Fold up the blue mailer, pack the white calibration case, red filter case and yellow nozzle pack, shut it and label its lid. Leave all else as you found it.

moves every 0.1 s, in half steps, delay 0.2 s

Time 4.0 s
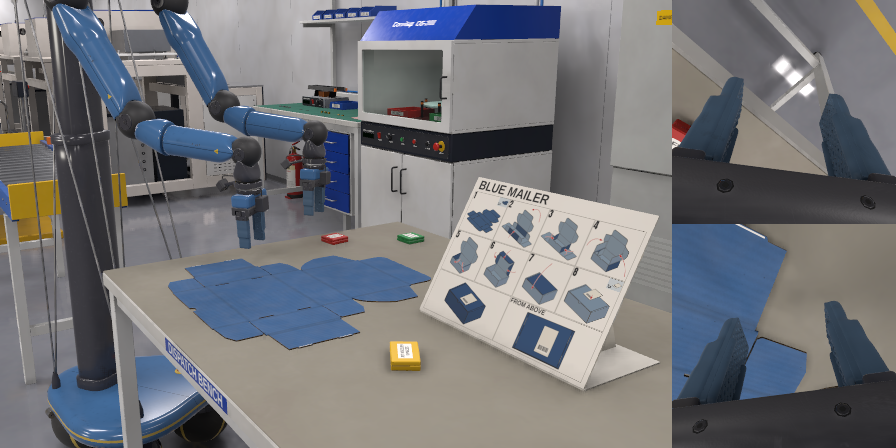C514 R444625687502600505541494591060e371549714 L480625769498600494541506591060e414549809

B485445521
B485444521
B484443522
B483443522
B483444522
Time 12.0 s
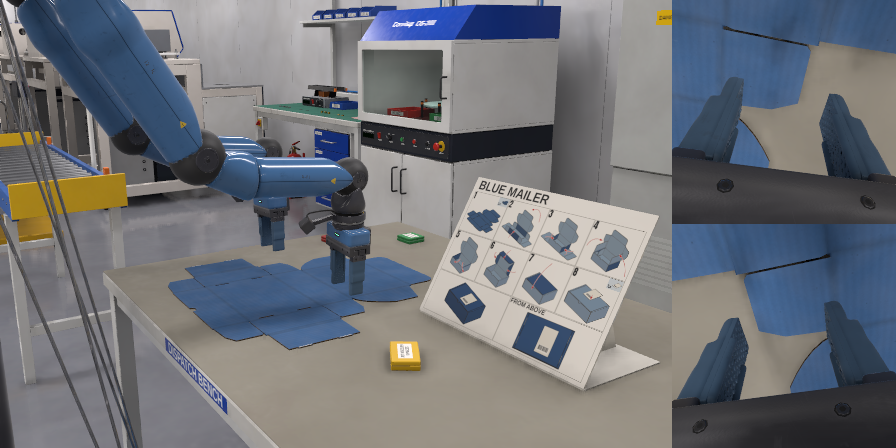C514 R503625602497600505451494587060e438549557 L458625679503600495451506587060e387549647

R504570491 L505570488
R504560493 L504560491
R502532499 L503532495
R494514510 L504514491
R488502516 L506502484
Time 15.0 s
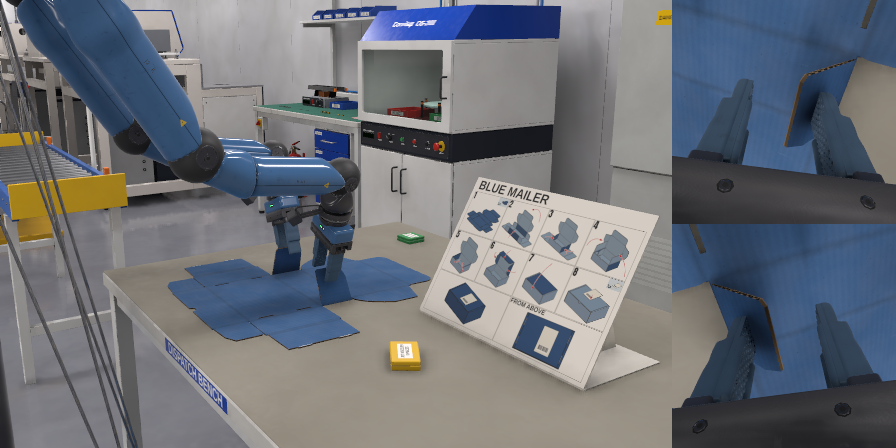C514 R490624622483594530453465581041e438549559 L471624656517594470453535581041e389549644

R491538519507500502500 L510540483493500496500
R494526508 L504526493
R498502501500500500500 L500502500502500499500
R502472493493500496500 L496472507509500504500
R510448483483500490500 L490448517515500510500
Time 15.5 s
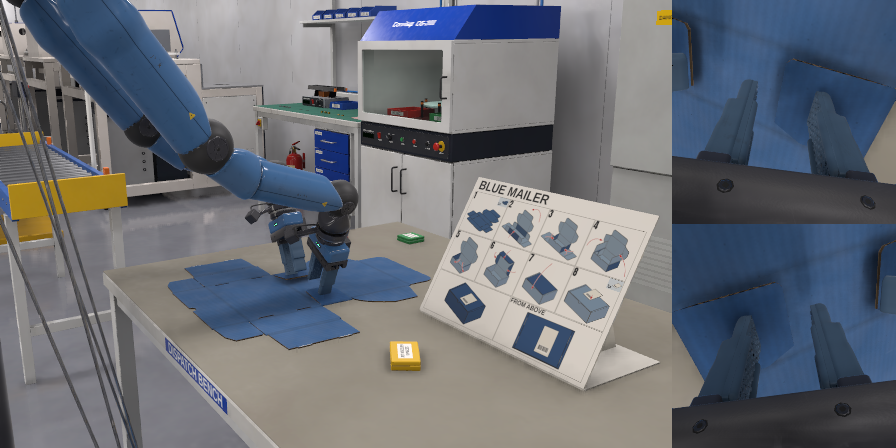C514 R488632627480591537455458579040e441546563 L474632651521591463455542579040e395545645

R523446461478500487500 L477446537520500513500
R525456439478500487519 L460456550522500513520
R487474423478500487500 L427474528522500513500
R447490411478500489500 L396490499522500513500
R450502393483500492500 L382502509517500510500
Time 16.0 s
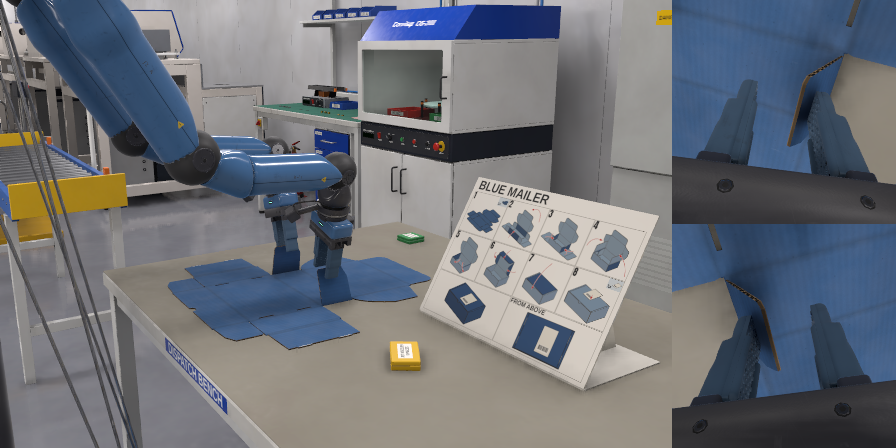C514 R491621617489597521451476584040e436550559 L467621659512597479452524584040e388550643

R476510380490500494500 L384510538510500506500
R502516375493500496500 L392518562508500506500
R521520378491500496500 L404520576508500506500
R529520378491500496500 L409520585505500505500
R529518386493500498500 L417518583505500505500
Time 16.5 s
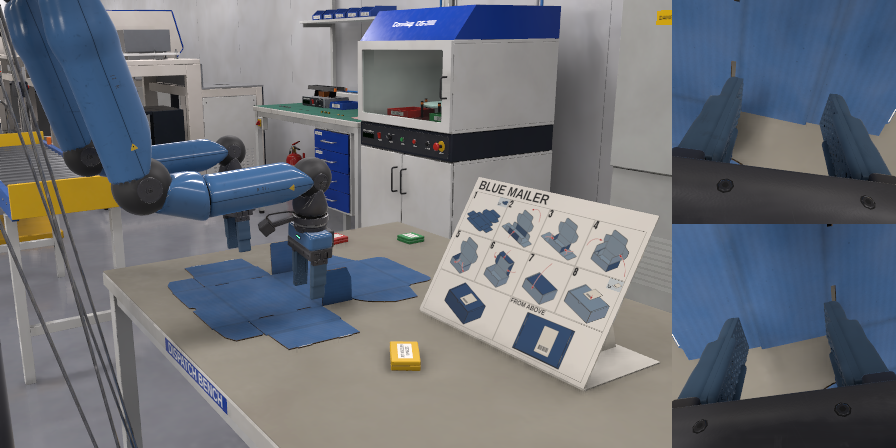C514 R484623586495599510450489586059e418559543 L437623668506599491451510586060e365559636

R518510429495500497500 L447510549
L479502516
R501498496
hold
R502500499
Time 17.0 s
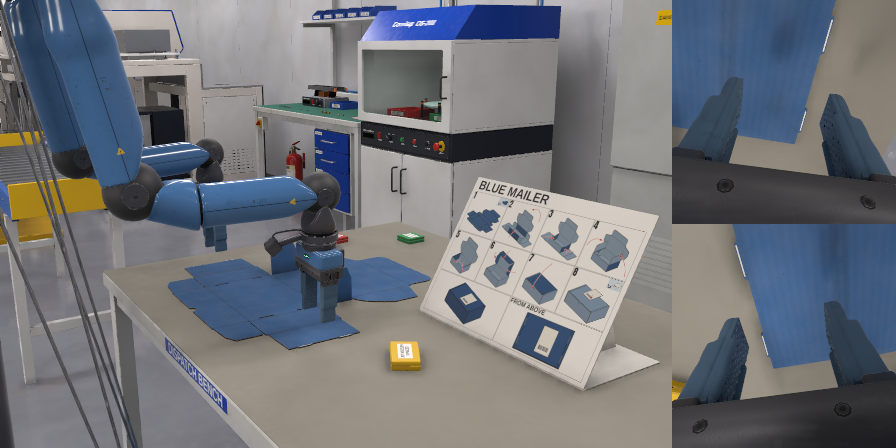C514 R489626568497600506450494586059e415560538 L423626682504600494450507587060e359560636

hold
hold
hold
R500500500
hold
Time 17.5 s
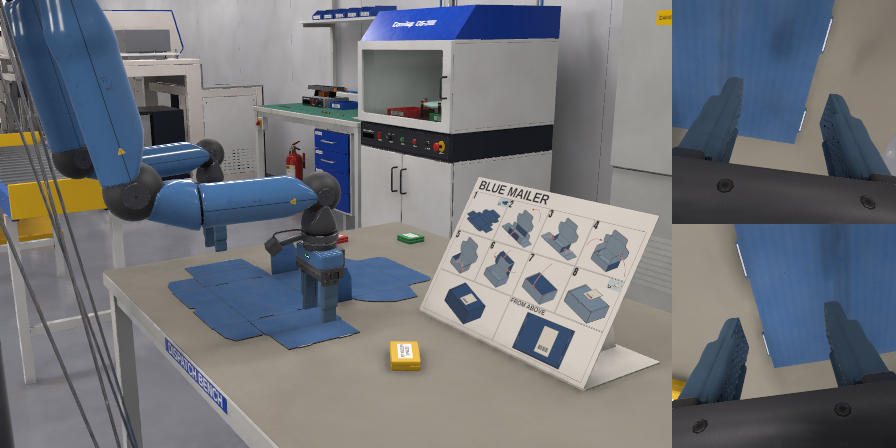C514 R489626567497600505450494586059e415560538 L423626682503600494450507587060e359560636

hold
R500534500 L500534500
R500564500 L500564500
R498554501 L500554500
R499530502 L502530499
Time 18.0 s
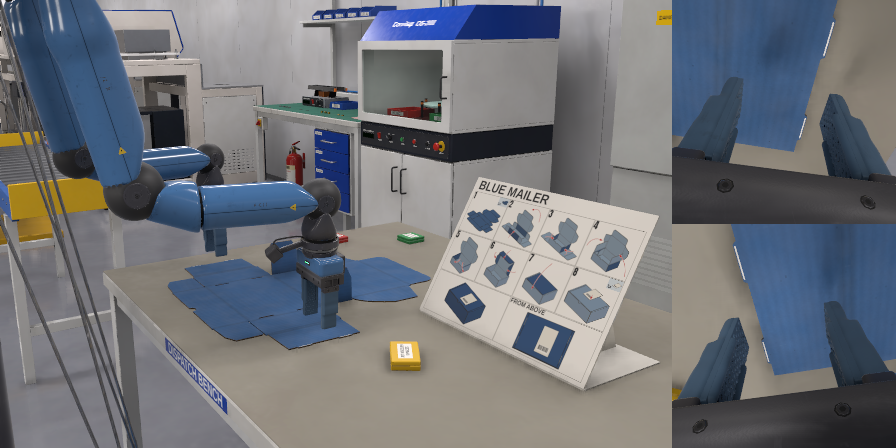C514 R489631567497600505450494586059e416560538 L423631682503600494450507587060e359560636

R494514510 L504514491
R490502515 L508504483
R491502513 L506504484
R498500507500500500500 L504502491500500500500
R497492505493500498500 L502492493505500505500
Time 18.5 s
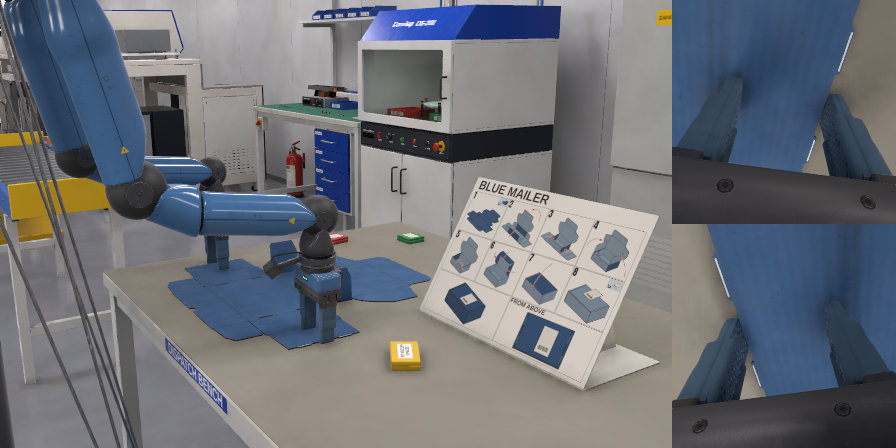C514 R488637569498600505450495586061e417560539 L424637680503600495450505587062e360560637

R496480507486500493500 L502480493513500509500
R494474508483500490500 L504474491517500510500
R492472510482500488500 L505474488517500510500
R489474513482500488500 L508474483517500510500
R488478516483500490500 L510476483518500512500
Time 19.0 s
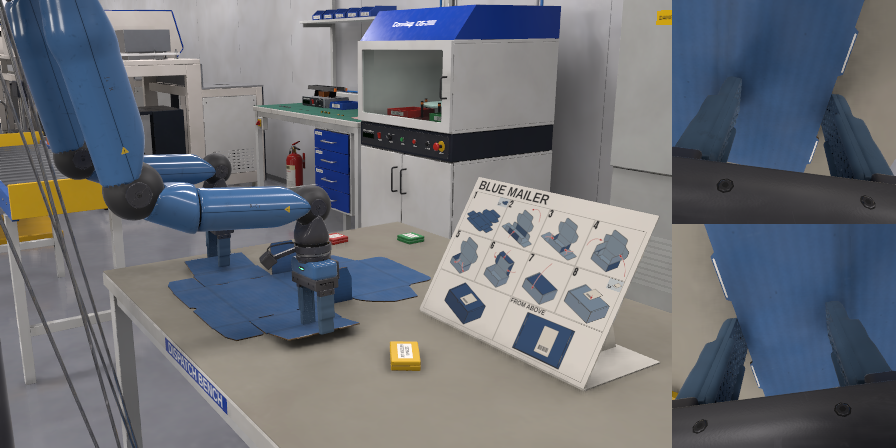C514 R488633570505600492450509586062e415560539 L425633680496600508450491586063e360560634

R489480520481500491500 L511478480520500511500
R487480522480500489500 L512480476520500511500
R484482525480500489500 L514482474520500511500
R487486522483500492500 L511486478515500510500
R503490495502500501500 L497490505496500499500
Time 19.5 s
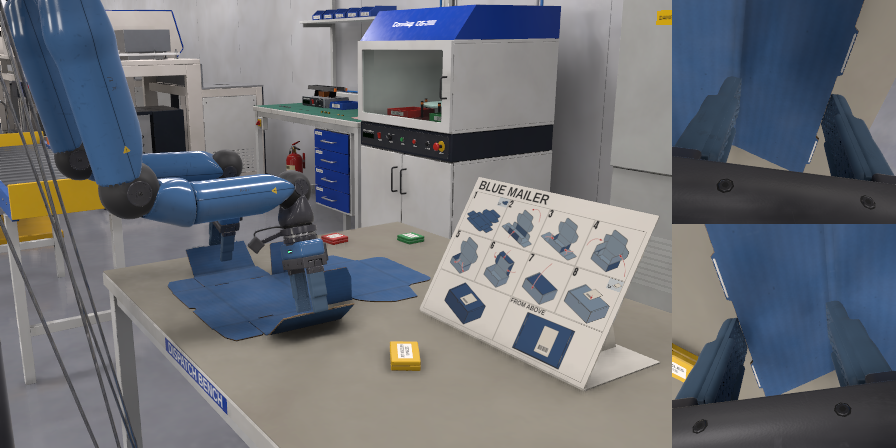C514 R485626574518594470453535581062e413560543 L427626675483594531453465581063e362560631

R511492466522500513500 L476492525478500487500
R477488452535500522500 L447490504466500480500
R430486455537500523500 L427488462463500477500
R399492469529500517500 L424492425470500481500
R383502490522500511500 L433500404478500487500
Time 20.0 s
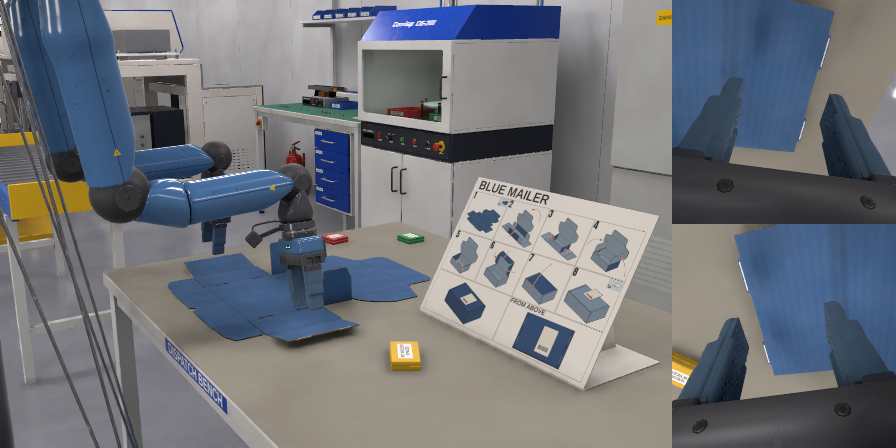C514 R482623568508599485451517585059e409561538 L420623675491599515451483585060e356561631

R390520521520500511500 L463518394483500490500
R410532543518500512500 L491532399483500492500
R449524532 L504524439488500495500
R485510512 L505510482
hold
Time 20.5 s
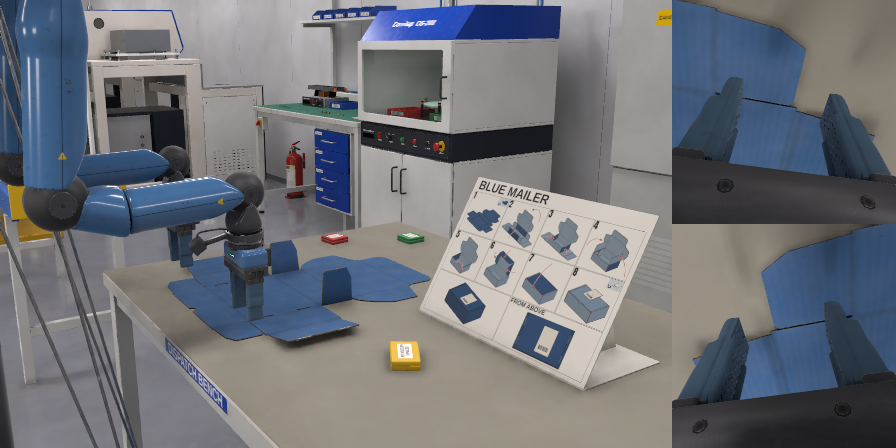C514 R454627571498600505450495586059e389561526 L408627650503600496450505587060e335561621

hold
hold
hold
R498498501 L499500498
hold
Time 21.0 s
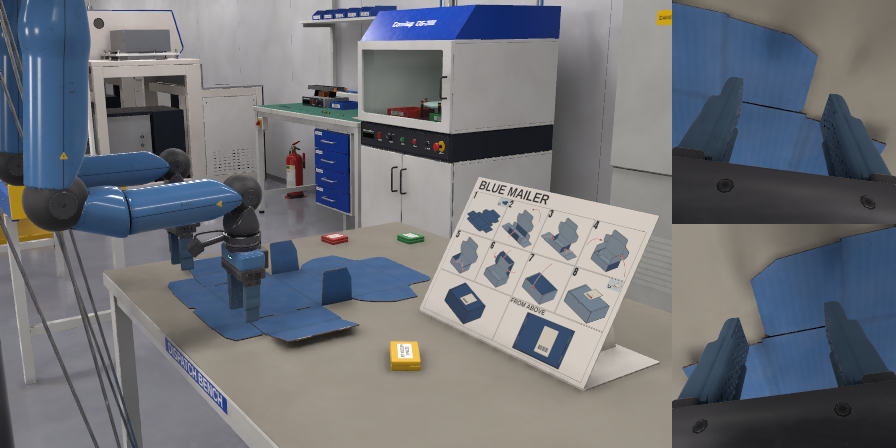C514 R453627572497600505450494587059e389561525 L409627649503600495450506586060e334561621

L500500500
hold
R498500499
hold
R500516500 L500514500
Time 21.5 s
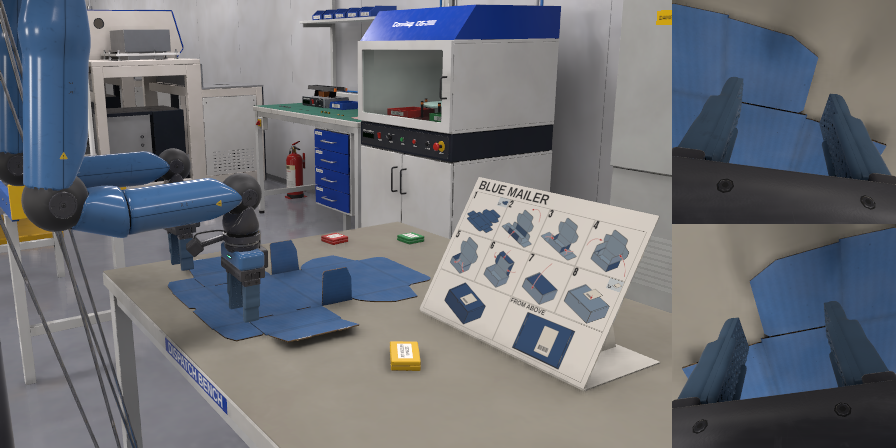C514 R453627572497600505450494587059e389561525 L409627649503600495450506586060e334561620

R501544502 L500544500
R501552502 L500552500
R499538502 L500538500
R495520505 L503520495
R491506513 L508506485
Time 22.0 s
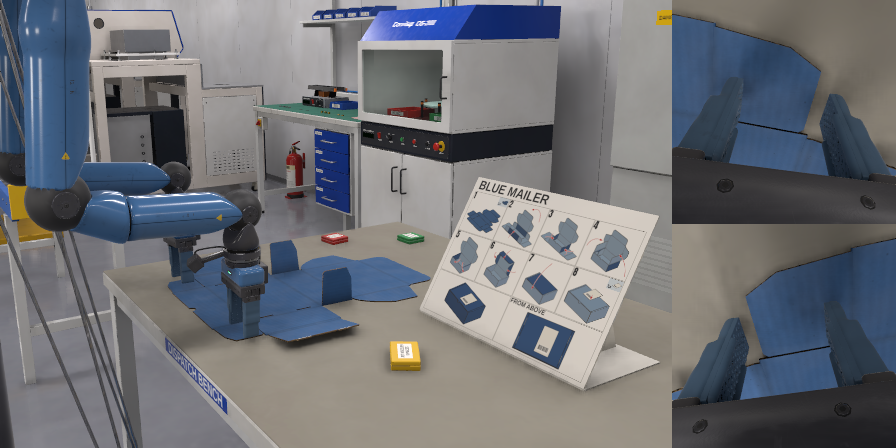C514 R453636572497600505450494587059e389561525 L409636649503600495450506586060e335561621

R492502515 L510502483
hold
R499494504 L503496495500500500500
R498482507498500499500 L505484495502500501500
R496474507495500497500 L504472493505500503500
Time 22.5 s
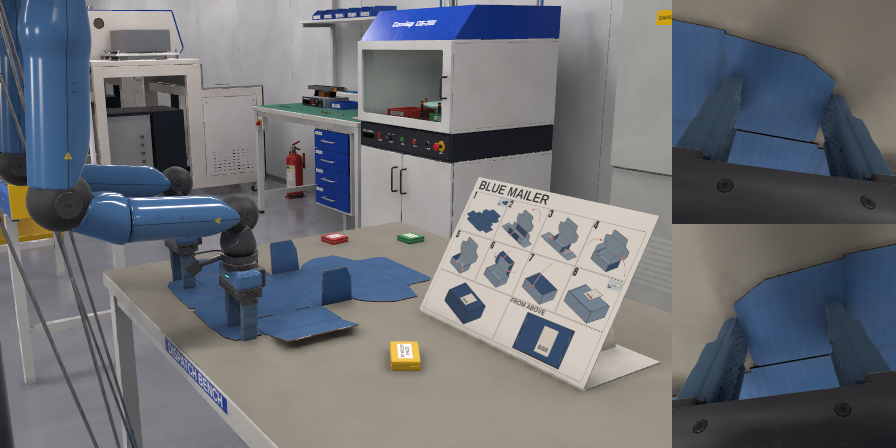C514 R452637574498600504450496587061e390561525 L410637647502600496450505587062e335561622

R494470510495500495500 L506468490505500503500
R493470512495500495500 L507470488505500503500
R490472515493500498500 L508472485507500504500
R497488505500500500500 L503488495500500500500
R508514485512500507500 L492514515488500493500
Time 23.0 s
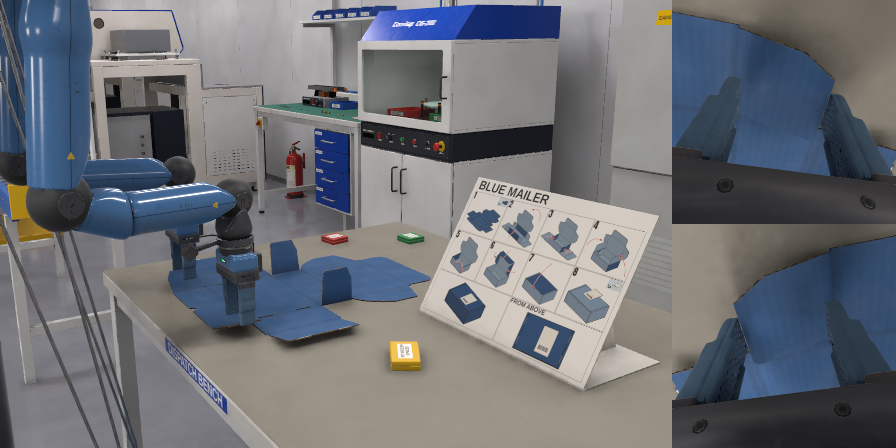C514 R451630575502600497450504587062e391561524 L410630646498600503450496586062e335561623

R513530480518500512500 L489530522482500488500
R507536488517500510500 L493536512483500490500
R499524502514500507500 L499524498486500493500
R493500512509500504500 L507500488492500494500
R490474517505500503500 L510474483495500495500
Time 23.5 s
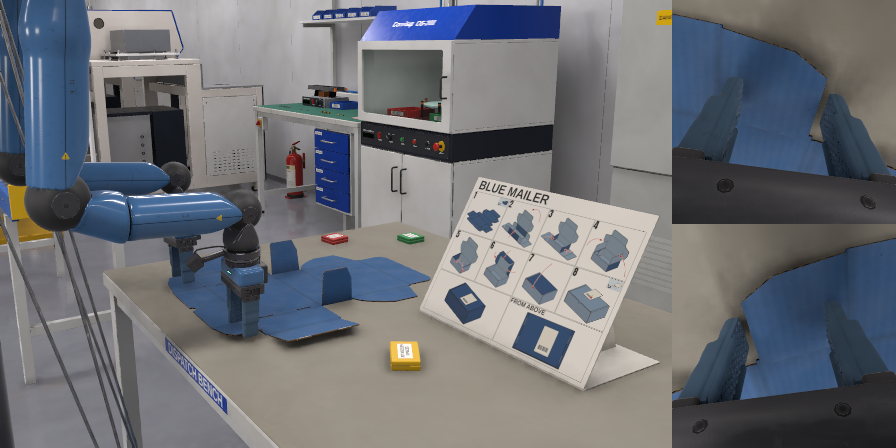C514 R452636573495600508450491586059e389561525 L409636648504600492450509586060e335561621

R487456520505500505500 L511456480493500496500
R481448530510500506500 L517448471490500494500
R476450540512500507500 L524450458488500493500
R468462552515500510500 L531460446485502492500
R465472561517500510500 L537472438483502492500
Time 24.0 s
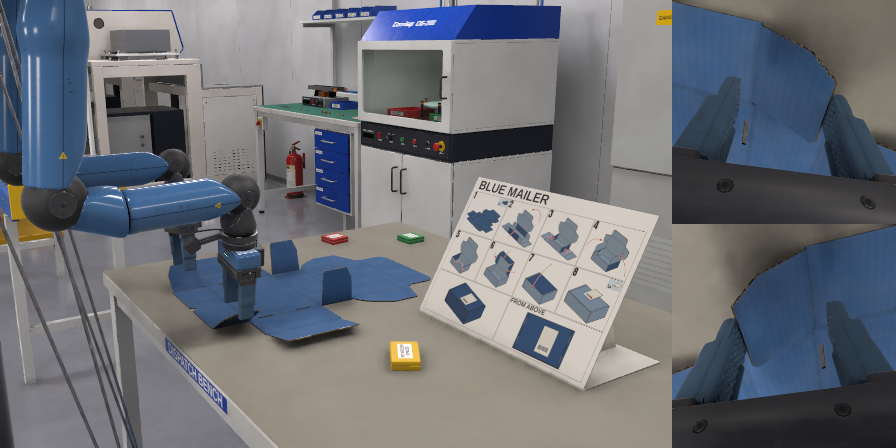C514 R448624579492599515451483586060e389561524 L413624641509598485451518585061e334561621

R464490559517500510480 L536490441483500490479
R473512547517500510500 L527512453483500490500
R479526537517500510500 L521526461483500490500
R478532535517500510500 L519532464483500490500
R482538532515500508500 L518538468485500492500
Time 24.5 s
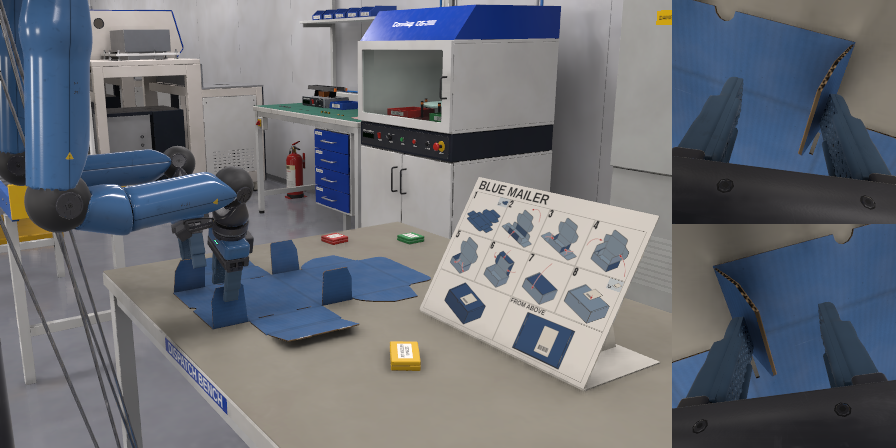C514 R441623593484595528453467582044e390561524 L420623628516595472453532582054e335561622

R487542522 L515542477492500494500
R493532512504500501500 L507532488497500497500
R497514505 L501514496
R501488496496500499500 L497488503503500503500
R505458488488500493500 L492458510512500507500
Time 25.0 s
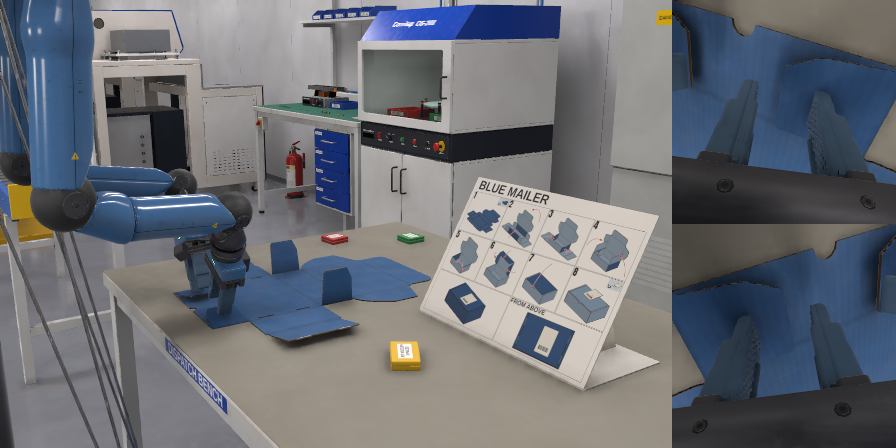C514 R437632599480591537455458579040e392561525 L424632622521591464455542579040e336561623

R516444473482500488500 L484444527520500511500
R528450451478500487500 L472450549522500513500
R534456443475486484540 L493468566526508514500
R528452449473460478540 L543490573534522518500
R520456466475440478540 L580502557535542515540
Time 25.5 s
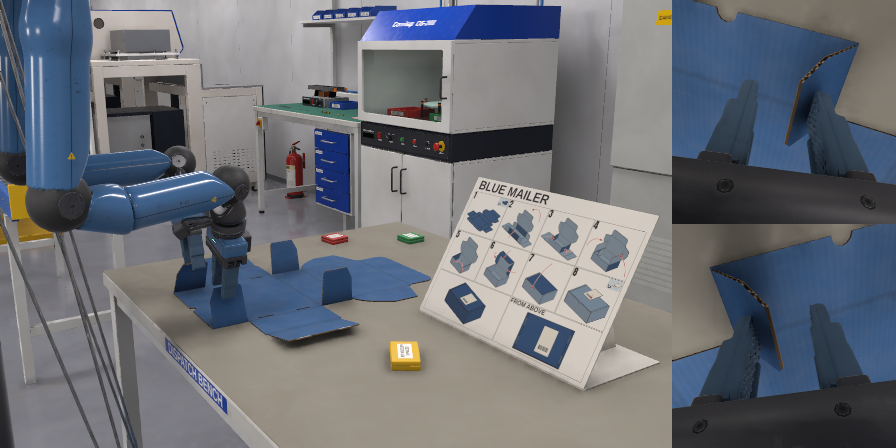C514 R442621591488597522451474583040e390561524 L420622630513597478453526584040e335561623

R513470480483430482540 L589506522525564510540
R508484490489424489540 L581506493514578505540
R500492494492424492540 L566506474506580500540
R497496495497426495529 L553508465503580497540
R497500495499424496500 L548510462501582498532
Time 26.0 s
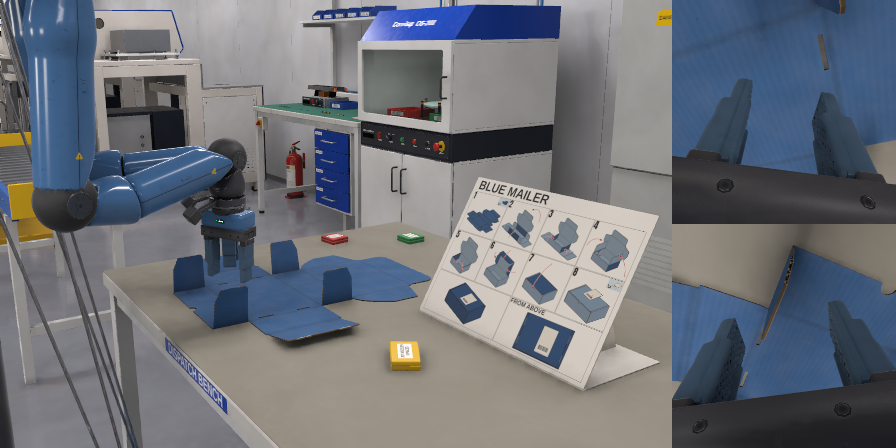C514 R446613584498600501406498534079e392561524 L442623636500600498511502599062e363560628

R499508498499424498500 L549514460500582500500
R500518500498424499500 L551520459500582500500
R500542500499432498500 L544534465501572498500
R500572500500448500500 L534550472501556498500
R504570501500466500500 L522552482500536500500
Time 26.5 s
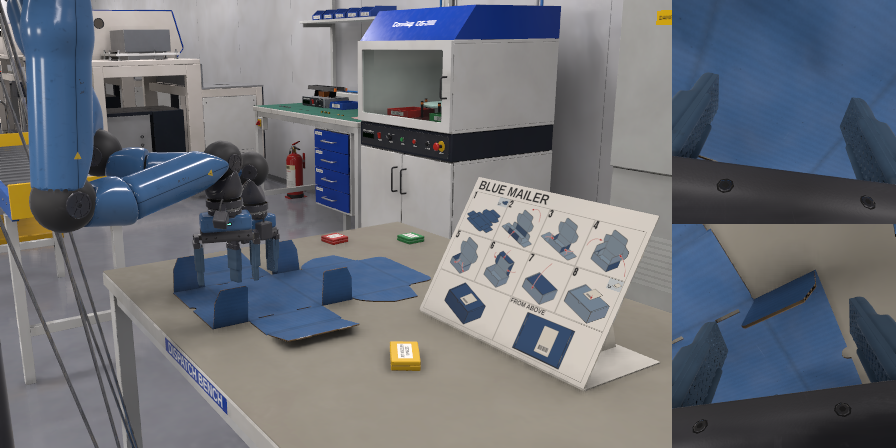C514 R445616583500600500405500469094e392561524 L454627626500600500573501568094e374557626

R511534503 L508544492500516500500
R516500506 L500528500499504498500
R522480513 L498514501
R532470518
R539468523
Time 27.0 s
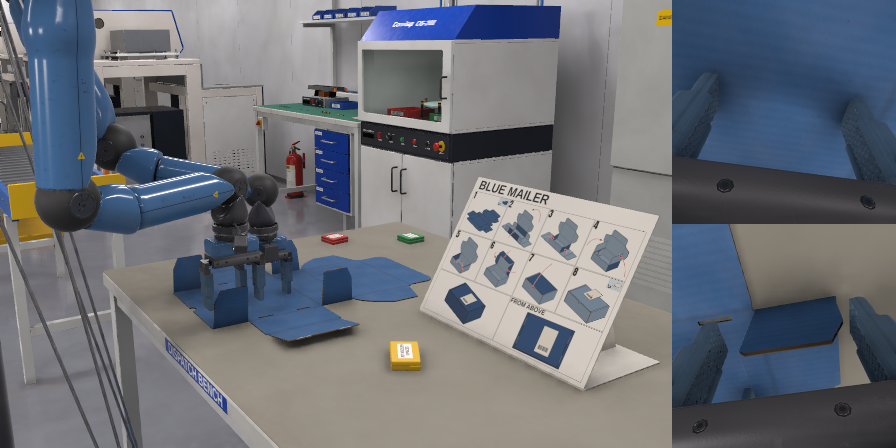C514 R449625585500600500413500450094e394561527 L458637623500600500587500549094e383554625

R547472527
R551478530
R552488532
R551496530
R549506528
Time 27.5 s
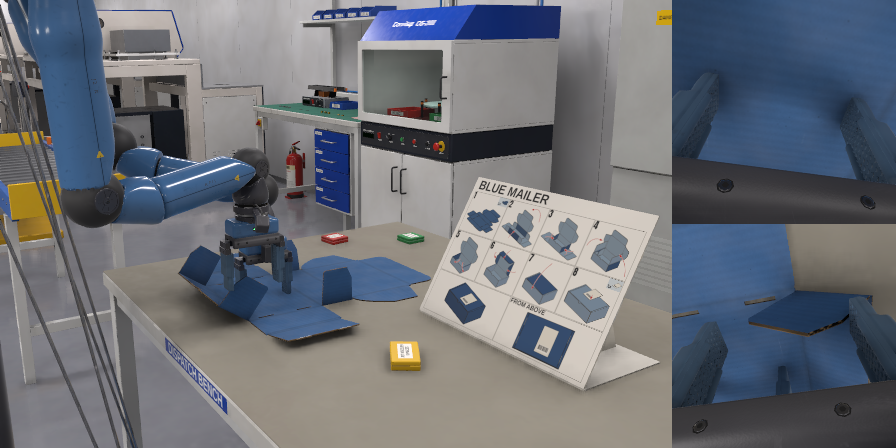C514 R458618590499600499413499450094e401562534 L458637623500600500587500549094e383554625

R544516525
R539524523
R536530519
R526530512
R509524504
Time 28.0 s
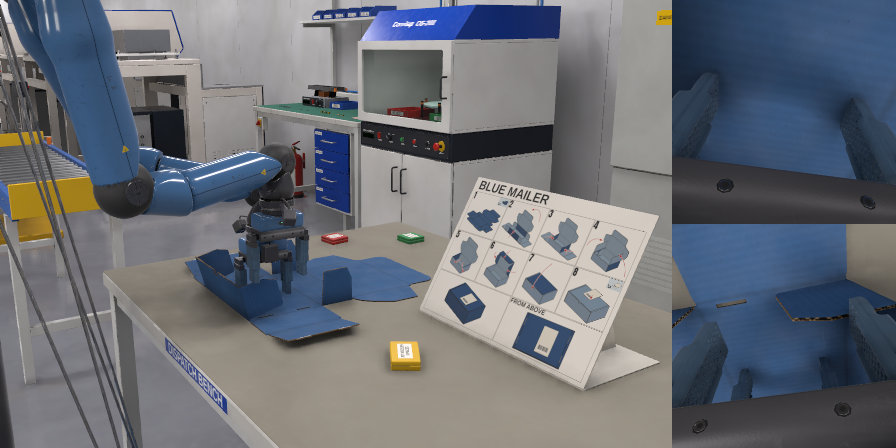C514 R469618597499600499413498450093e411560543 L458637623500600500587500549094e383554625

hold
hold
L494466502500500500460
L490418503500500500460
L486398495499498498460
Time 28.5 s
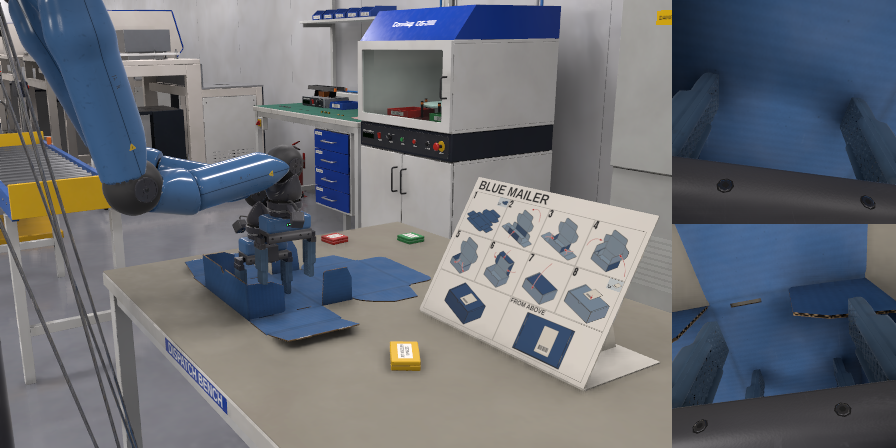C514 R472619598499600499413499450093e414560545 L457634623500600500587500549094e381555625

L469408484500498500500
L444434468501500502460
L426464458501500502460
L431494461
L449518470
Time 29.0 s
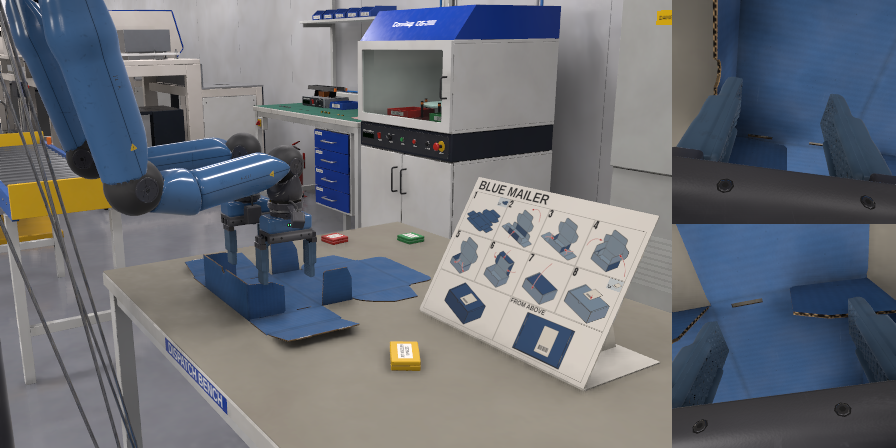C514 R472619598499600499413499450093e414560545 L449614618501600500587499549055e371558624

L473550484
L493570496498498501464
L500548500
L500516500500500500500
R495518495
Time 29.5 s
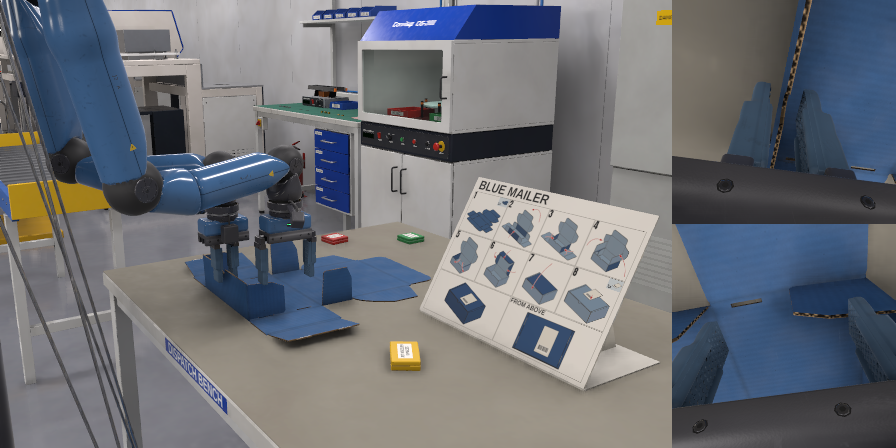C514 R472619598499600499413499450093e414560545 L439625613500600500587500550015e360561624

hold
hold
R502512499
R532484520 L500506500
R570456545 L500512500
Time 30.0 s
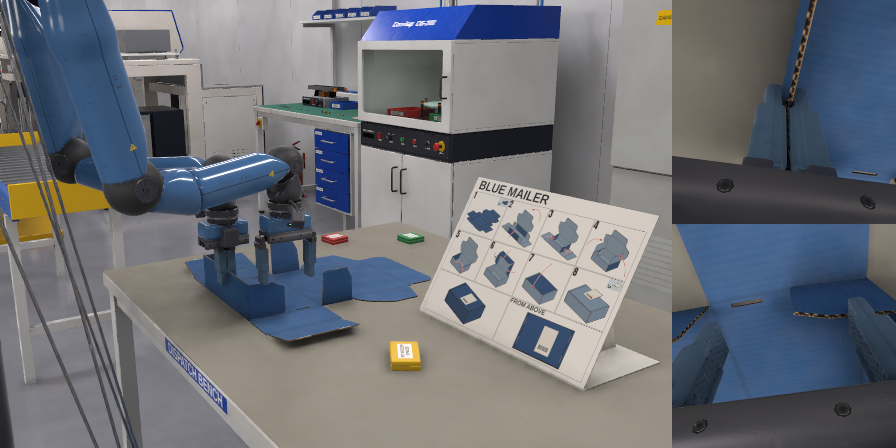C514 R472619598499600499413499450093e414560545 L439625613500600500587500550006e360561624

R598466563
R602502562 L502512501
R576548544
R546584525
R519574509
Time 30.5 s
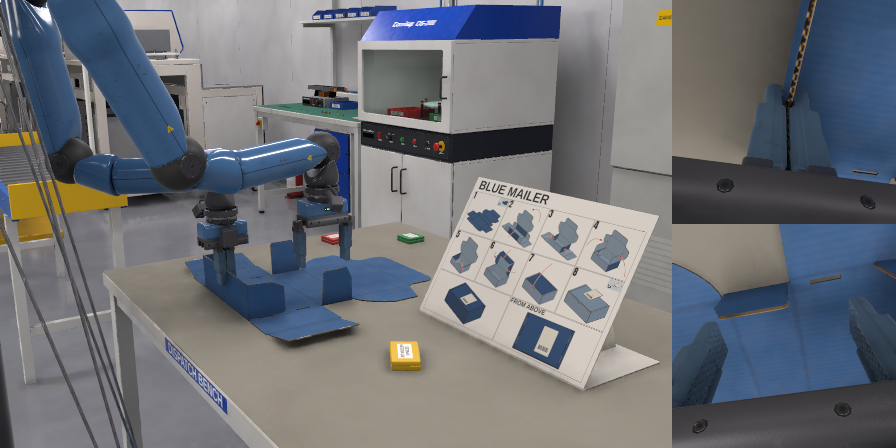C514 R494618612500600500413499450094e434550561 L439625613501600499587500550006e360561624

R497534495
R482502486
R477482483
R473472483
R463474477
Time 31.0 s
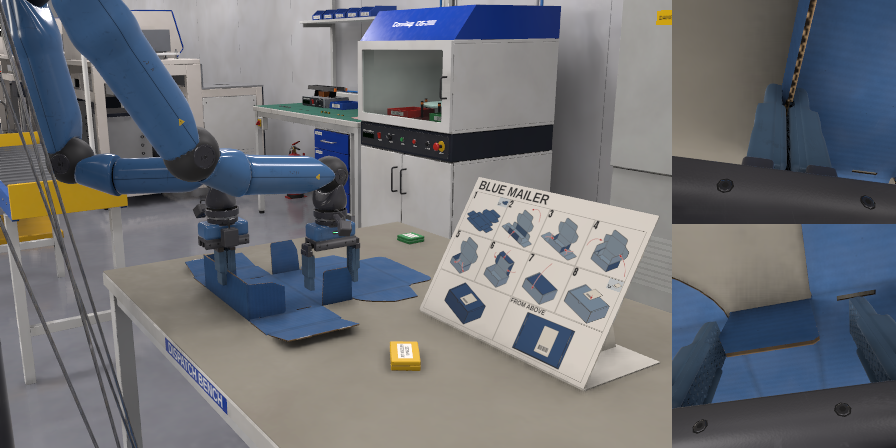C514 R494626612501600500413501450094e435549562 L439625613501600499587500550006e360561624

R455476473497500505500
R448482468493500512500
R446490469490500515500
R449498470490500517500
R453508471492500515500
